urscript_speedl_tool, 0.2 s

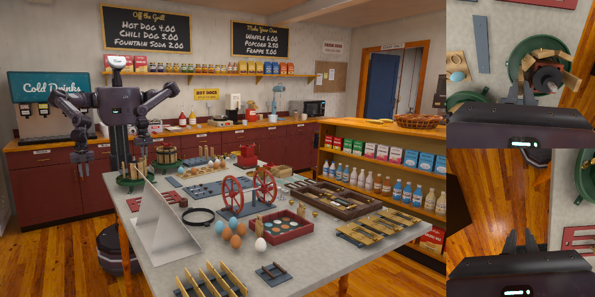R -748 452 1405, 0 100 0, 87 0 49, 18. L -507 428 1703, 0 100 0, -87 0 -49, 10. Base. Camera 621, 0 22 98, 100 1 0

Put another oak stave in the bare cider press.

speedl(in_tool([0.000, 0.000, 0.000, 0.00, 0.00, 0.00]), a=5) # right
rq_move(214) # right
speedl(in_tool([0.002, -0.001, 0.010, 0.00, 0.00, 0.00]), a=5) # left
rq_move(255) # left
set_base([0.000, 0.000, 0.00])
